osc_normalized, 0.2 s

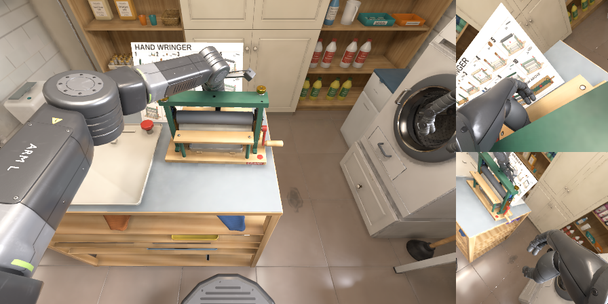R 336 -398 1161, 0 0 -100, 94 34 0, 33, tips 15 23 125, 24 70 126, 6 71 126, -10 40 66, -21 39 60. L 662 35 968, -9 5 -99, -100 -1 9, 52, tips 16 0 124, 21 -68 123, 5 -67 123, -9 -33 67, -20 -34 60. Base. Head 0 50. Camera 73 -2 1438, 63 0 -77, 0 -100 0

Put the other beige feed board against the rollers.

[0.000, 0.000, 0.000, 0.000, 0.000, 0.000, 0.31, 0.000, 0.000, 0.000, 0.000, 0.000, 0.000, 0.000, 0.000, 0.000, 0.000, 0.000, 0.000, 0.000, 0.000, 0.000, 0.001, 0.001, 0.003, 0.000, 0.000, 0.000, -0.26, -0.002, 0.056, -0.009, 0.000, 0.000, 0.000, 0.000, 0.000, 0.000, 0.000, 0.000, 0.000, 0.000, 0.000, 0.000, 0.000, 0.000, 0.000, 0.000, 0.000]
